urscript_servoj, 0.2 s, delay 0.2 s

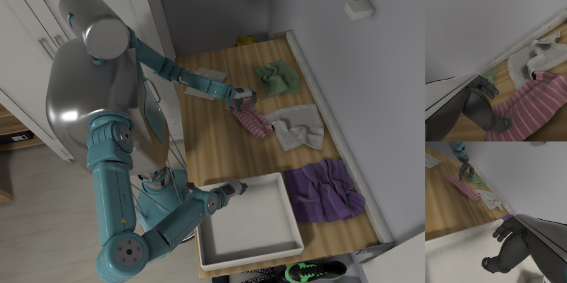R joints 21 90 -57 128 39 -22 41, 340 -318 936, 1 10 -99, 91 42 5, 50, tips 15 14 124, 21 79 125, 4 80 125. L joints 27 15 -48 93 -14 -79 70, 509 131 859, 14 2 -99, -92 -36 -13, 59, tips 15 -10 125, 21 -84 125, 4 -84 125. Torso joints 391. Base. Camera 305 -713 1915, 1 55 -84, 98 -18 -11
servoj([0.3714, 1.5793, -0.9886, 2.2353, 0.6835, -0.3874, 0.7214]) # right
rq_move(121) # right
set_thumb([0.015, 0.014, 0.124]) # right
set_index([0.021, 0.079, 0.125]) # right
set_middle([0.004, 0.080, 0.125]) # right
servoj([0.4768, 0.2641, -0.8292, 1.6192, -0.2366, -1.3816, 1.2178]) # left
rq_move(97) # left
set_thumb([0.015, -0.010, 0.125]) # left
set_index([0.021, -0.084, 0.125]) # left
set_middle([0.004, -0.084, 0.125]) # left
set_torso([0.391])
set_base([0.000, 0.000, 0.0000])

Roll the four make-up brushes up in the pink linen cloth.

rq_move(120) # right
set_index([0.021, 0.080, 0.125]) # right
servoj([0.4921, 0.2368, -0.8133, 1.5627, -0.1980, -1.3791, 1.2088]) # left
rq_move(59) # left
set_thumb([0.015, -0.003, 0.125]) # left
set_index([0.021, -0.091, 0.125]) # left
set_middle([0.004, -0.091, 0.125]) # left
